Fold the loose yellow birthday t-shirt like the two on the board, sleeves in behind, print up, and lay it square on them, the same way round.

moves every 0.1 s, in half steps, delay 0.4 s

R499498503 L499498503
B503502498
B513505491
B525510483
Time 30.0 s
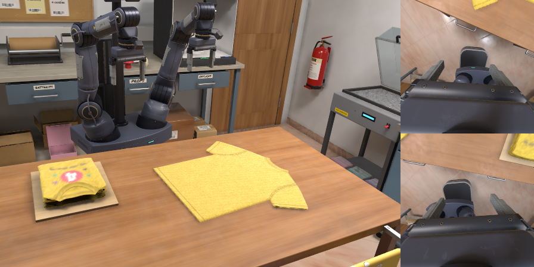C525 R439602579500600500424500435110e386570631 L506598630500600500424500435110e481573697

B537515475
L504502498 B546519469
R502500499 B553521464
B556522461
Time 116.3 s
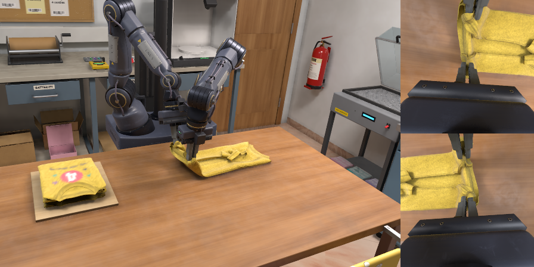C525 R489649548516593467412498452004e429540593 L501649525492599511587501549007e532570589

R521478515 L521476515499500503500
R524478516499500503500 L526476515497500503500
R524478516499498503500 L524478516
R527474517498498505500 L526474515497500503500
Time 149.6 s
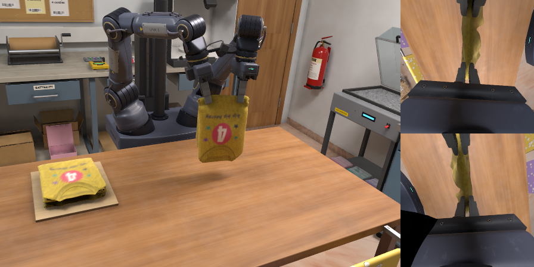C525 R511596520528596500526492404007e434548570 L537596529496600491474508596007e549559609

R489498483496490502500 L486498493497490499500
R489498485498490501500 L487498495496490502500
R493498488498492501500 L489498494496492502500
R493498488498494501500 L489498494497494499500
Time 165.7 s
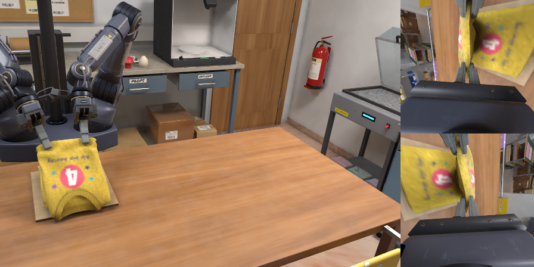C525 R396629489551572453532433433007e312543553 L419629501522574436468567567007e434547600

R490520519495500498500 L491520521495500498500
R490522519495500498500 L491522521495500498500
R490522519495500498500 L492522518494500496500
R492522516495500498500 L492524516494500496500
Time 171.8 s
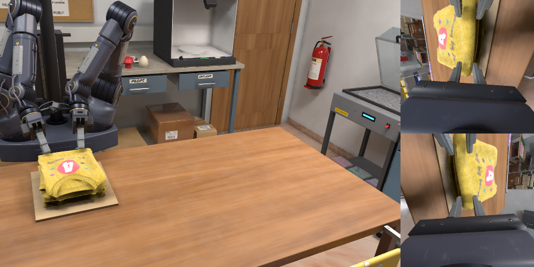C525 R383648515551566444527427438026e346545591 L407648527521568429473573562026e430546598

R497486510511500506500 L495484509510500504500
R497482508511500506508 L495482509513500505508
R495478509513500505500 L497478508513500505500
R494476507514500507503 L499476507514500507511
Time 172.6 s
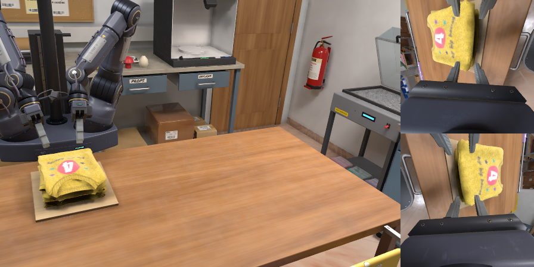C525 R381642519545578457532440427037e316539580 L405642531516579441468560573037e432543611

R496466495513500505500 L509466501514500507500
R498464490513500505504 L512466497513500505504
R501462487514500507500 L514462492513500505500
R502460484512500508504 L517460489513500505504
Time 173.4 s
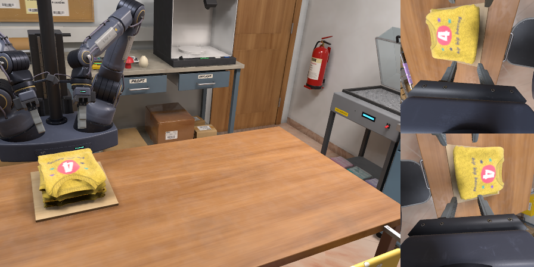C525 R380628517537589474537460416053e297542568 L408629530507591459463541583053e435544619

R502464480510500504500 L518466486510500504500
R502468478508500503504 L518468486509500505504
R501470480508500503500 L519470488508500503500
R501472482508502503504 L517474489508500503504
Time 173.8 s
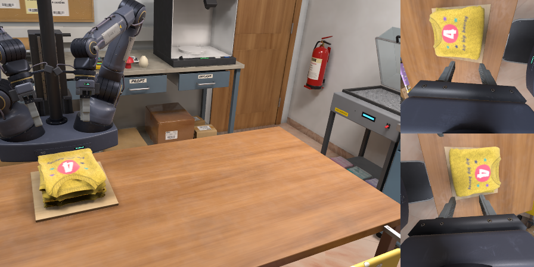C525 R380619512533593482539469413060e301541568 L412620527503594467461532587060e436544618

R501476482506502504500 L514476488506498504500
R501478482506500504504 L516476487505498502504
R503478481505500502500 L514478488505500502500
R503478481505500502504 L514478488505500502504
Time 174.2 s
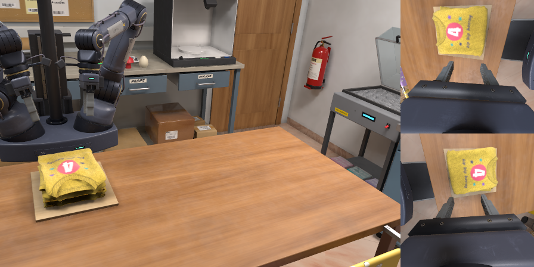C525 R381613507530595488540476411068e307540567 L416613524500596474461524589068e437545615

R503480481505500502500 L513482488505500502500
R504482483503500501504 L510482487504500500504
R505484485503500501500 L509484485503500501500
R505486487503500501500 L507486486503500501500
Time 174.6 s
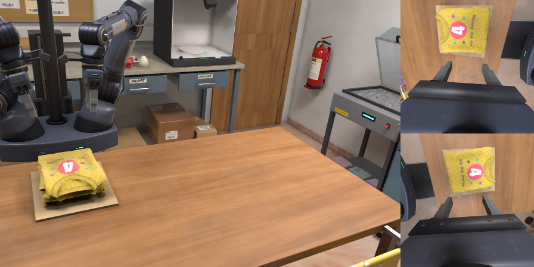C525 R382608503528596492540481410076e314540566 L420609521498598478460519589076e438546611

R503492490503500501500 L506490493
hold
hold
hold
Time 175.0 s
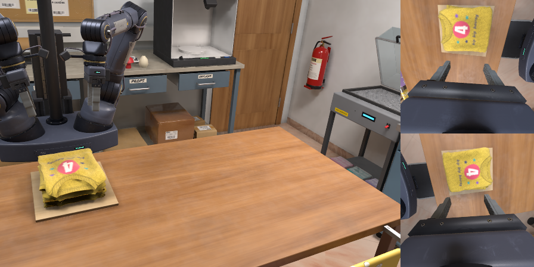C525 R383604499527596495540484410080e319540564 L422605518496598481459516590080e438547606

R499498503 L498500501
hold
hold
hold
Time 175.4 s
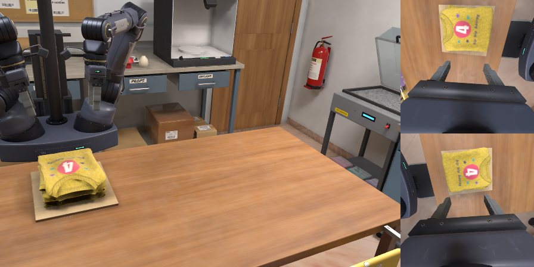C525 R383604498526596496540485410080e321540563 L423604517496598482459515590080e439547605

hold
hold
hold
hold
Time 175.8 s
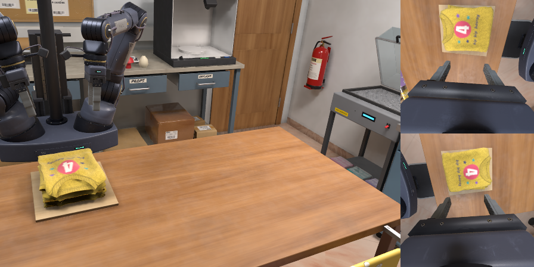C525 R383604498526596496540485410080e321540563 L423605517496598482459515590080e439547605

hold
hold
hold
hold
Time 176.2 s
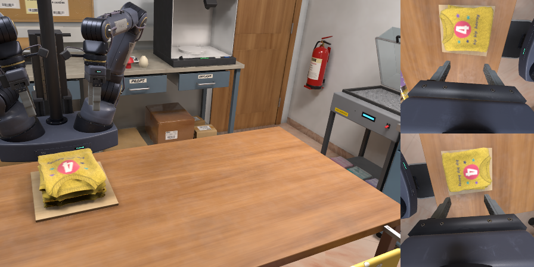C525 R383604498527596496540485410080e321540563 L423605517496598482459515590080e439547605

done
